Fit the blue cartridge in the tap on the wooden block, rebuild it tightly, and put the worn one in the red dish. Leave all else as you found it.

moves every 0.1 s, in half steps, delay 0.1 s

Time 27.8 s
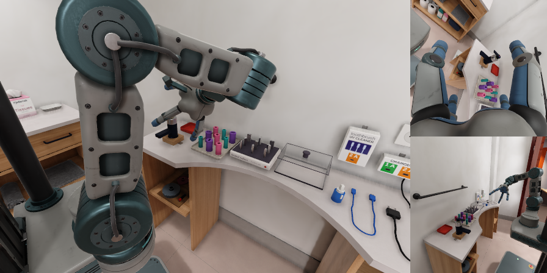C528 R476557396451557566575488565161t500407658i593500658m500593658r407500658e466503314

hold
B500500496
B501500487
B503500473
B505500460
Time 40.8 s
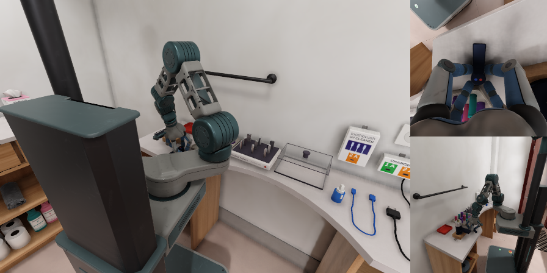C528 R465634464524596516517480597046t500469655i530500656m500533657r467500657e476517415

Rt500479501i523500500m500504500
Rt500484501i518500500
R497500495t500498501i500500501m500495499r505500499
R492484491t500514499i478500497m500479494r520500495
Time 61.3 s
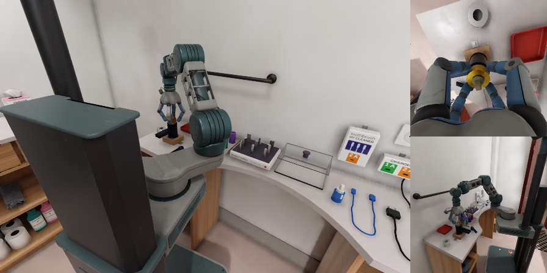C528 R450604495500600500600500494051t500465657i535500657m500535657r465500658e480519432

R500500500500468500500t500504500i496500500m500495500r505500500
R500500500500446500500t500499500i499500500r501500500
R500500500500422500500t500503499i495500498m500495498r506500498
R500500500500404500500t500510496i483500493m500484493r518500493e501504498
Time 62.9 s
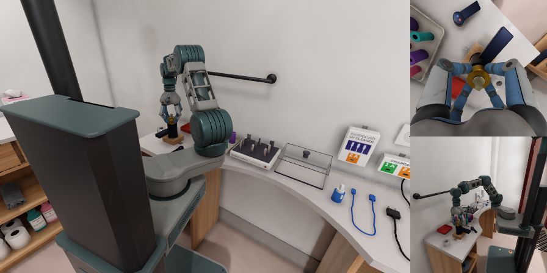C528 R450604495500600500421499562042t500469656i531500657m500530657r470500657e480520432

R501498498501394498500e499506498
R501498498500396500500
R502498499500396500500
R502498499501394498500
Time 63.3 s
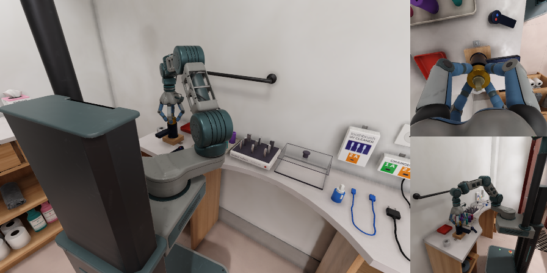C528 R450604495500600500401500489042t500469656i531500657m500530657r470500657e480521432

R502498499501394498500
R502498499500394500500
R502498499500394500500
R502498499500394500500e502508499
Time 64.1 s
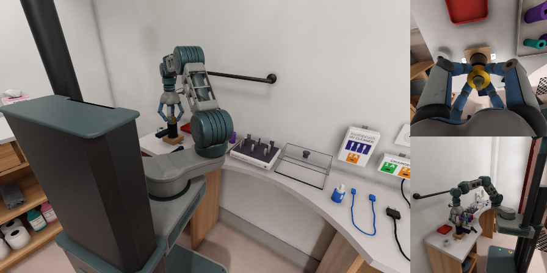C528 R450604495500600500501500400042t500469656i531500657m500530657r470500657e480521432

hold
hold
Rt500509497i485500494m500485494r515500494
R502498501500504500500t500499500i501500500m500499500r501500500
R502498501500508500500t500498500i502500500m500502500r498500500
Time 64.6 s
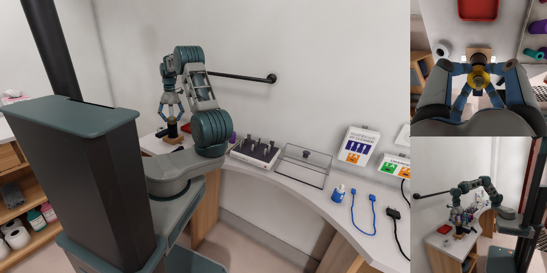C528 R450604495500600500519500402042t500469656i531500657m500530657r470500657e480521432

R502498501500514500500t500496500i504500500m500504500r496500500
R502500501500532500500i503500500
R500500500500554500500
R500500500500580500500t500500499
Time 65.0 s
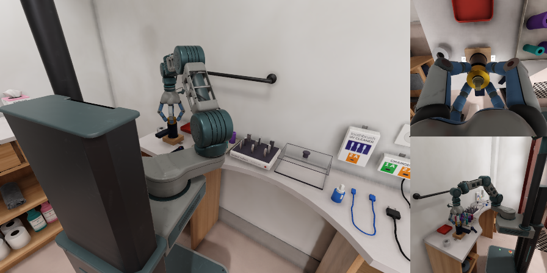C528 R450604495500600500506500400050t500465656i534500657m500533657r466500658e480521432

R500500500500600500500t500501500m500501500
R500500500500608500500t500499501i502500500m500503500r497500500e500504500
R498500499500610500500
R499500498500610500500
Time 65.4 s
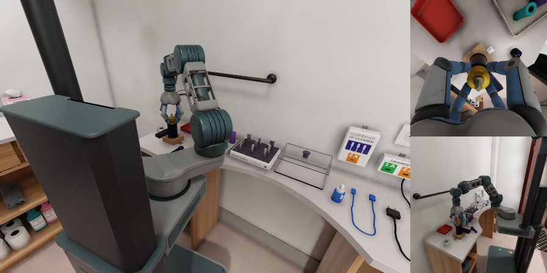C528 R450604495500600500442500419051t500465656i536500657m500535657r465500657e480520432

R500498500500610500500t500499500
R500498500500612500500t500499500m500501500
R500500500500612500500i501500500e500504500
R500502500500610500500t500499500
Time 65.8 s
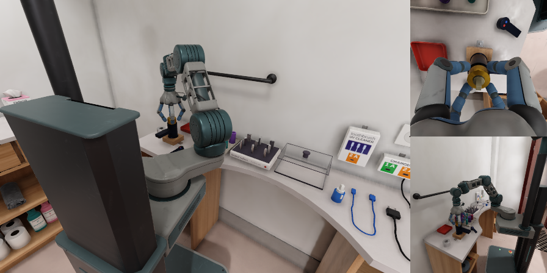C528 R450604495500600500403500476055t500463657i537500657m500537657r463500657e480520432

R500500500500610500500
R500500500499610502500
R500500500499610502500
R502500501500612500500e499502502
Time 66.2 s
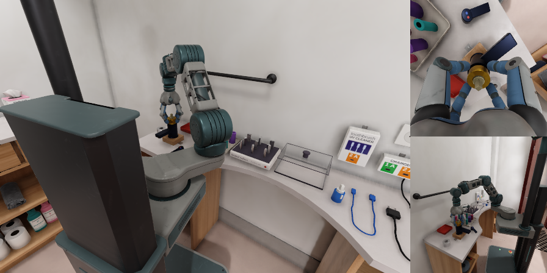C528 R450604495500600500423500563057t500462657i538500657m500538657r462500657e480520432

R500500500500612500500
R500500500500610500500
R500498500499610502500
R500500500499610502500e504506499
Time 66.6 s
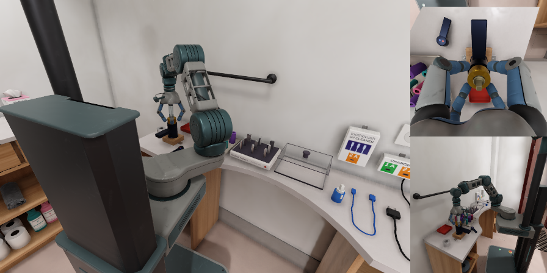C528 R450604495500600500494500600057t500462657i538500657m500538657r462500657e480520432

R500500500500612500500
R501500498500612500500
R500500500500610500500
R502500501500610500500
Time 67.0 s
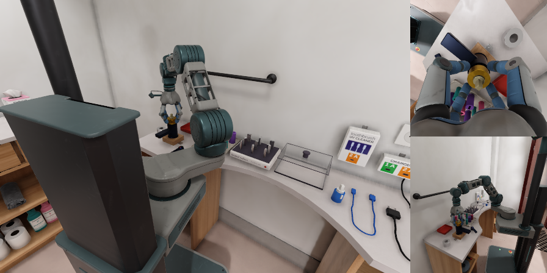C528 R450604495500600500561500579057t500462657i538500657m500538657r462500657e480520432

R500498500500604500500
R500500500500566500500
hold
hold
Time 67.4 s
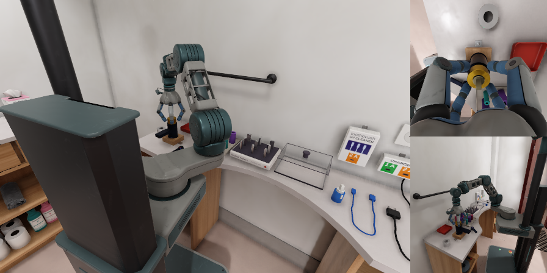C528 R450604495500600500599500515057t500462657i538500657m500538657r462500657e480519432

R500500500500500500500
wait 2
R500500500500498500500t500504500i496500500m500496500r505500500
R500500500500496500500
R500500500500492500500t500504500i496500500m500496500r505500500
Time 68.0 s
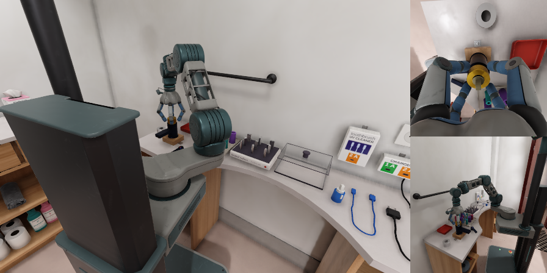C528 R450604495500600500599500511056t500463657i538500657m500537657r463500657e480519432

R500498500500488500500t500504500i496500500m500496500r505500500
R500498500500470500500t500504500i496500500m500496500r505500500
R500500500500446500500t500502500i496500500m500496500r501500500e501504498
R500500500500420500500i499500500m500499500r502500499
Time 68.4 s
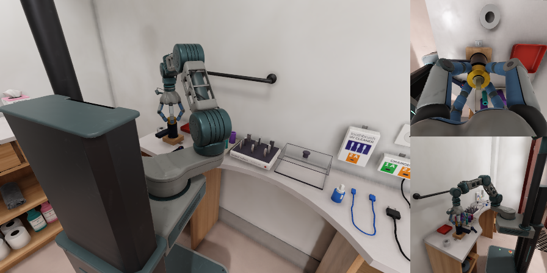C528 R450604495500600500597500523046t500467657i533500657m500532657r468500658e480519432

R500500500500400500500t500508497i489500496m500489496r513500495
R500500500500390500500t500515494i478500490m500478490r525500489
R500500500500388500500t500520491i470500485m500470485r532500484
R500500500500390500500r530500485e503508497
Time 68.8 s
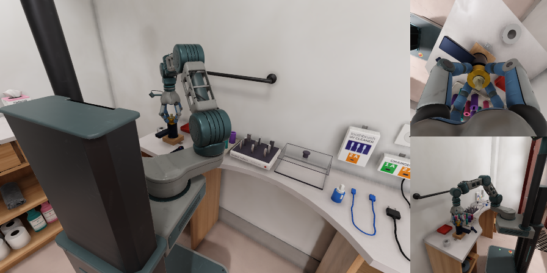C528 R450604495500600500569500573044t500468657i532500657m500531657r469500657e480519432

R500498500500390500500m500472486
R501498498500388500500i472500486
R500498500500388500500
R500498500500390500500
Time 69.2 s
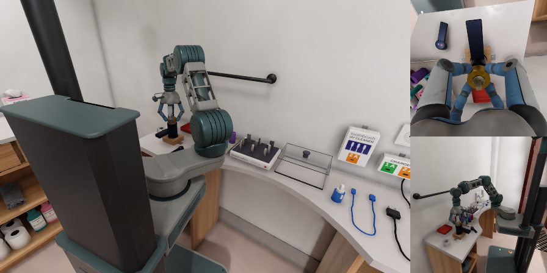C528 R450604495500600500494500600042t500469656i531500657m500530657r470500657e480520432

R501498498500390500500
R501498498500388500500
R501498498500388500500e502506499
R501498498501390498500
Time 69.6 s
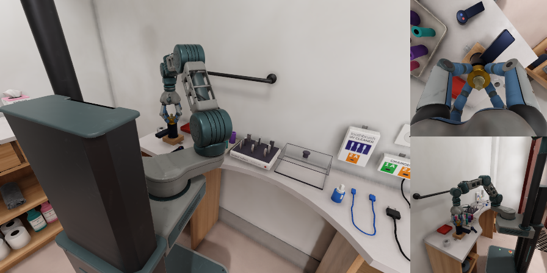C528 R450604495500600500423499564042t500470656i531500657m500530657r470500657e480519432

R501498498501390498500
R501498498499388498500
R501498498500388500500
R501498498500390500500
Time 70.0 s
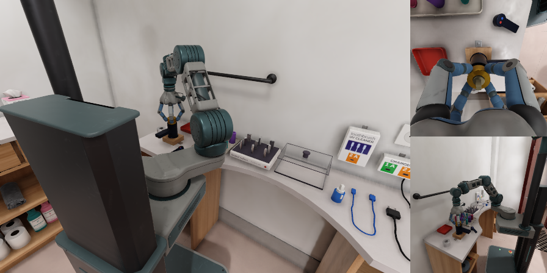C528 R450604495500600500403500476042t500469656i531500657m500530657r470500657e480520432

R501498498500390500500e503506497
R501498498501388498500
R501498498501388498500
R501500498500390500500
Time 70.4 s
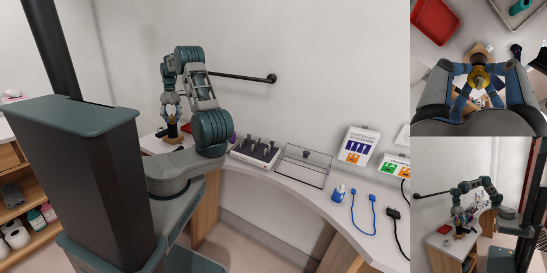C528 R450604495500600500442500418042t500469656i531500657m500530657r470500657e480521432

R502500499500398500500
R502498499500434500500
hold
R500500500500496500500
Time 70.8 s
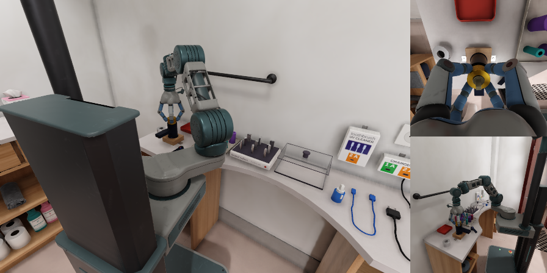C528 R450604495500600500517500401042t500469656i531500657m500530657r470500657e480520432

hold
Rt500514495i478500491m500478491r523500490
R502500501501502498500t500505498i492500497m500492497r508500497
R502500499501504498500t500499500i501500500m500501500r499500500
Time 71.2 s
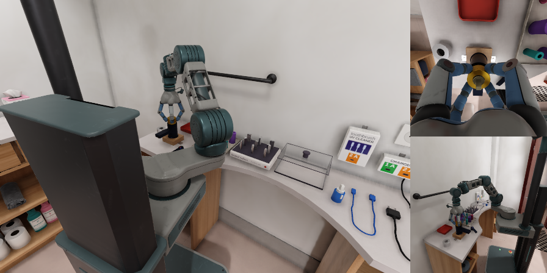C528 R450604495500600500519500402042t500469656i531500657m500530657r470500657e480520432

R502500499500508500500t500497500i503500500m500503500r497500500
R502500501500514500500t500496500i504500500m500504500r496500500
R500500500500532500500
R498500499500552500500
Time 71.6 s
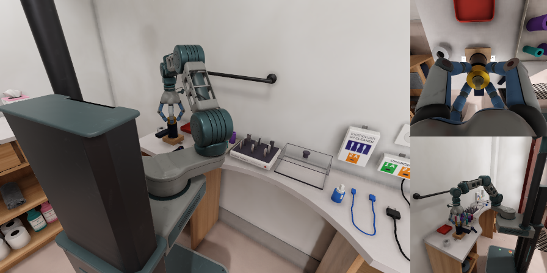C528 R450604495500600500513500401048t500466657i534500657m500533657r466500658e480520432

R500500500500578500500t500499500i502500500m500502500r497500500e504506495
R500500500500596500500t500498500m500502500
R500500500500604500500i502500500m500502500
R498498501500606500500t500498501
